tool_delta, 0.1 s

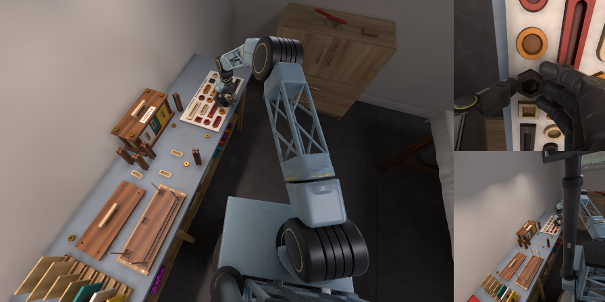R -6 900 849, 0 100 0, -93 0 37, 34, tips 0 -28 176, 30 22 177, 0 29 179, -30 23 177. Base. Camera 1723, 0 87 49, 100 0 0

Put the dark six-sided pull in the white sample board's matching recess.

R500500501500500500485t500504499i500501500m500493499r500501500 B500500500
